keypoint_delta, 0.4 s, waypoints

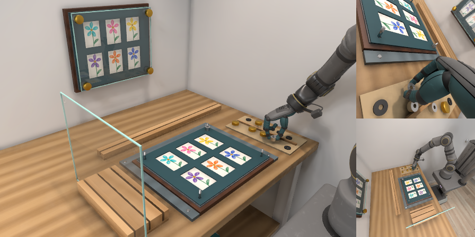R 318 480 827, 0 100 0, -98 0 21, 6, tips 13 25 105, 13 50 106, 5 37 62. Base. Camera 511, 1 45 89, 100 -2 0

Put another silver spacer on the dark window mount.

R449461417494499508505499496t501516495i502486495m501500495 B500500500
